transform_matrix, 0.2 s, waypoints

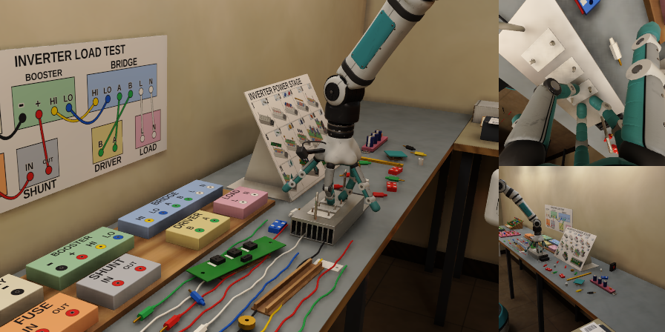R 623 -73 61, 1 -2 -100, 32 -95 2, 25, tips 0 -20 146, 108 -35 134, 13 17 147, -13 17 146, -108 -35 134. Base. Camera -124 954 523, 68 -67 -30, -69 -72 5
matrix: 0.947 0.321 0.008 0.623 0.321 -0.947 -0.018 -0.073 0.002 0.020 -1.000 0.061; gripper: 0.025; thumb: 0.000 -0.020 0.146; index: 0.108 -0.035 0.134; middle: 0.013 0.017 0.147; ring: -0.013 0.017 0.146; little: -0.108 -0.035 0.134
base: 0.000 0.000 0.000

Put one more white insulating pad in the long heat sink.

matrix: 0.947 0.321 0.008 0.623 0.321 -0.947 -0.019 -0.073 0.002 0.021 -1.000 0.062; gripper: 0.030; thumb: 0.000 -0.025 0.147; index: 0.112 -0.036 0.130; middle: 0.013 0.019 0.147; ring: -0.014 0.019 0.147; little: -0.113 -0.037 0.129
